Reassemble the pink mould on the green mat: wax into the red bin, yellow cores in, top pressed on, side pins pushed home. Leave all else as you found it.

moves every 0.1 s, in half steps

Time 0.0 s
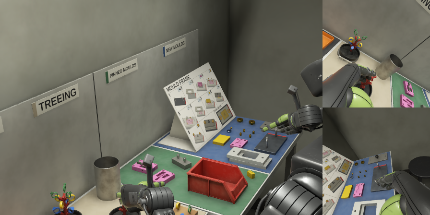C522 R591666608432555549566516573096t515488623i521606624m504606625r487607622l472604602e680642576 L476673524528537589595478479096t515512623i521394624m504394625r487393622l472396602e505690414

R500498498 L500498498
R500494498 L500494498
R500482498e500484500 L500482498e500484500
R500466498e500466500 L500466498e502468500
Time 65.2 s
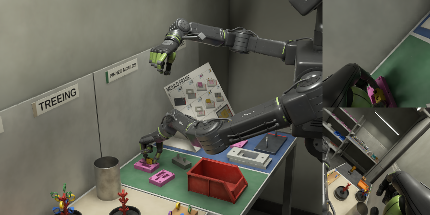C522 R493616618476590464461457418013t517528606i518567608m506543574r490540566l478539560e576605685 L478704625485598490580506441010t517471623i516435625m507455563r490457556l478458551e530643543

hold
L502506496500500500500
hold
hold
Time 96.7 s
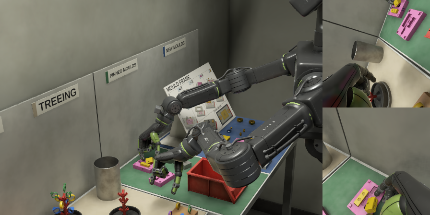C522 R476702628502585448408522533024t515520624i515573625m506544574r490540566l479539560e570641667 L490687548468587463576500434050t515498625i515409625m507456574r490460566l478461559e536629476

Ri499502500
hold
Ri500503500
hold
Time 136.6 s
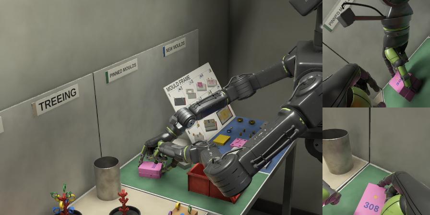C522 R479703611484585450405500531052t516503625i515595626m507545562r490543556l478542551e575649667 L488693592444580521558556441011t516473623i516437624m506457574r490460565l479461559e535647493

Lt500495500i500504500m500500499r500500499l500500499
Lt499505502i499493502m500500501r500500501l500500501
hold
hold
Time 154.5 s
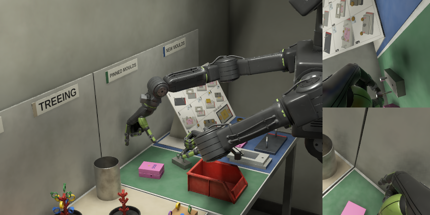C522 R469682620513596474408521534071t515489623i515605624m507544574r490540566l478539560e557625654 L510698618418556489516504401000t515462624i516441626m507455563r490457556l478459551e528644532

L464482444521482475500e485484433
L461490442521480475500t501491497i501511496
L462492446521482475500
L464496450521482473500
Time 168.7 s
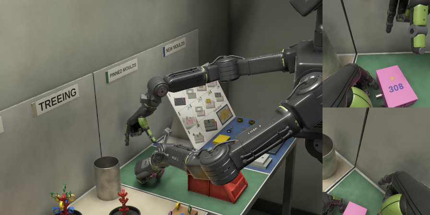C522 R469681620513596474408521534071t515489623i515605624m507544574r490540566l478539560e557625654 L479709601519585550596493474020t514479624i515430625m506457572r490461564l478460557e530646506

Lt502499500m500499501
Lt502498501i499494502
Lt502497501r500499501l501500501
Lm500500501
Lt501496500
Lt501496500l500501501
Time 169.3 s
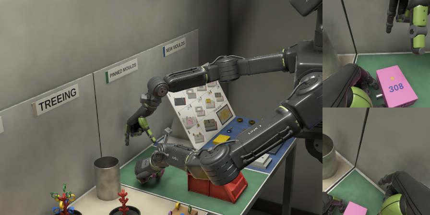C522 R469681620513596474408521534071t515489623i515605624m507544574r490540566l478539560e557625654 L479709601519585550596493474018t515477625i515430626m506457574r490460566l479460559e530646506

Li498494501
Lt501497500
Li498494501
hold
Li499495500
Lt502498499
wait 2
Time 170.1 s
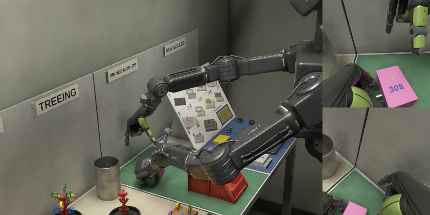C522 R469681620513596474408521534071t515489623i515605624m507544574r490540566l478539560e557625654 L479709601519585550596493474015t515474624i515431625m506457574r490460566l478461560e530646506

hold
Lt501500500
hold
hold
hold
Lt501501500
hold
hold
hold
hold
hold
Lt501501501
Lt501502501
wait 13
Lt502502499
hold
hold
Lt501501500
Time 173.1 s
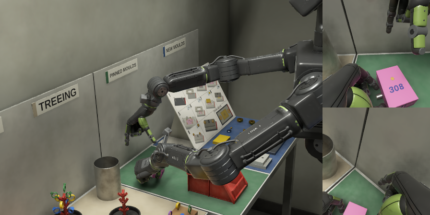C522 R469681620513596474408521534071t515489623i515605624m507544574r490540566l478539560e557625654 L479709601519585550596493474017t516476624i515431625m506457574r490460566l478461560e530646506

hold
Lt500500501
hold
Lt500499501
Li499496500
hold
hold
Li499496501
hold
hold
Lt500499500
hold
hold
hold
hold
hold
Li499496501
hold
hold
hold
hold
hold
Li499496500
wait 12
L500502492
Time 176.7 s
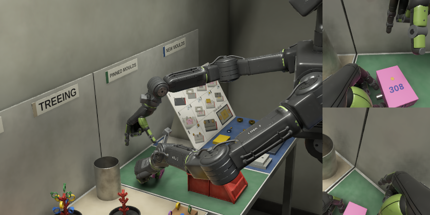C522 R469681620513596474408521534071t515489623i515605624m507544574r490540566l478539560e557625654 L479709601519585550596493475015t515474625i515431625m506457574r490460566l478461560e530646506

L497500482
L497500476i499497501
L497498476
hold
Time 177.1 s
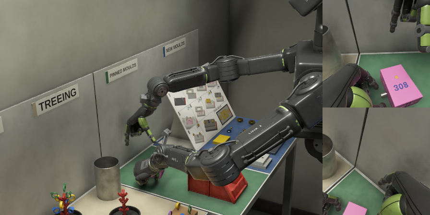C522 R469682620513596474408521534071t515489623i515605624m507544574r490540566l478539560e557625654 L478709598519585550596493474017t515474625i515428626m506457574r490460566l478461560e530645503

L500500492i499500500
hold
Li499501500
hold
Li499502500
Li499502499
Lt500494499i500509499
hold
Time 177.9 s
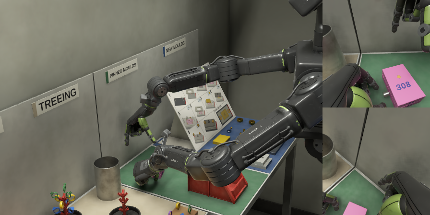C522 R469682620513596474408521534071t515489623i515605624m507544574r490540566l478539560e557625654 L478709597519585550596493474015t515474625i514430626m506457574r490460566l478461560e530645503

L502500498498500500500t500494500i501507500
Li501506500
L504498500498500500500t500497500i501506500
L504498502t500496500i501507500
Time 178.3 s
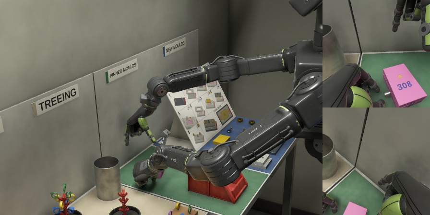C522 R469682620513596474408521534071t515489623i515605624m507544574r490540566l478539560e557625654 L478709597519585549596493475005t515468625i516438626m506457574r490460566l478461560e530645503

Lt500495500
Lt500496499i500506498m500500499
Lt500491497i501510496m500500497r500500497l501499498
L504498504502500500500t500499500i500501500m500499500r499500500l501500500
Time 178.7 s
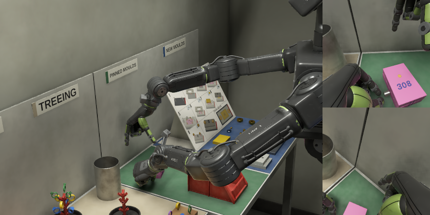C522 R469682620513596474408521534071t515489623i515605624m507544574r490540566l478539560e557625654 L478709597519585549596493475000t515462623i517447624m506457573r490460565l479461559e530645503

L504498508m500500501r500500501
L504496510l500500501e496496510
L504496510i500498500e496494510
L504496508
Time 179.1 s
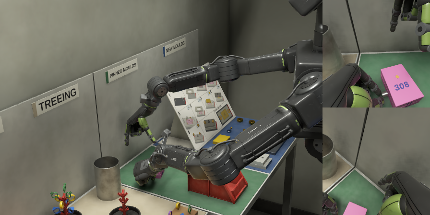C522 R469681620513596474408521534071t515489623i515605624m507544574r490540566l478539560e557624654 L478709598519585549596493475000t515463624i516444626m506457574r490460566l479461559e530645504

L504498506
hold
hold
hold
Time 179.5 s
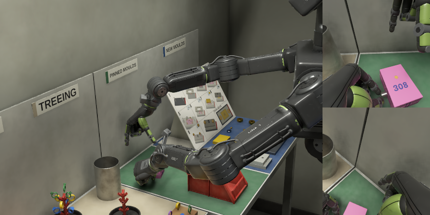C522 R469682620513596474408521534071t515489623i515605624m507544574r490540566l478539560e557625654 L478709599519585549596493475000t515463624i516443625m506457574r490460566l479461559e530645505

hold
Li499501500
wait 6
Li500501500
hold
hold
hold
Lt502499500
hold
hold
hold
hold
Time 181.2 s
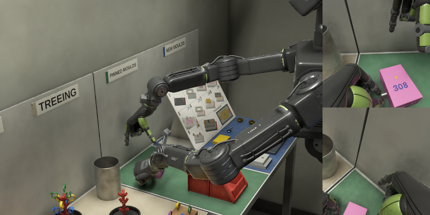C522 R469682620513596474408521534071t515489623i515605624m507544574r490540566l478539560e557625654 L478709599519585549596493475000t515463625i516444626m506457574r490460566l479461559e530645505

hold
hold
Lt501499499
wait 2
Li500501499
Rt500507502i500493502
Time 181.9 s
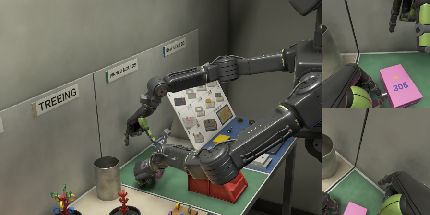C522 R469682620513596474408521534071t515489623i515604624m507544574r490540566l478539560e557625654 L478709599519585549596493475000t515463624i516444625m506457574r490460566l479461559e530645505

R506496500502498502500t500515502i500482502
R510496502508496502500t500514501 L504496502t501500500
R518494503514490503500i500489500 Lt501496499i501504499m500500499r500500499
R524494503520484507500i500491499 Lt501492497i501508497m500500497r500500497l500500497
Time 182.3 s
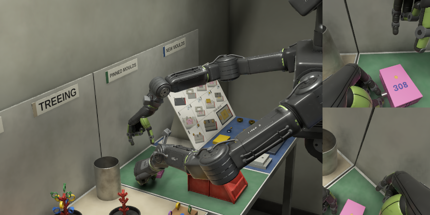C522 R471681621512598482406517530046t515505626i515586626m507544574r490540566l478539560e558624656 L479709599519585549596493474000t515462624i516445625m506457574r490460566l479461559e530645505

R528494503526480509500t500502498i500490500 Lt501490497i502510497l501500497
R530494503528480507500t500509500i500488500e505484518 Lm500500497r500500497
R532494501528478507500t500511500i500488500 Lt500498500i500503500m500500497r500500497l501499498
R532496503530478509500t500511500i500495500 Lt500504502i499496501m500500503r500500503l500500503
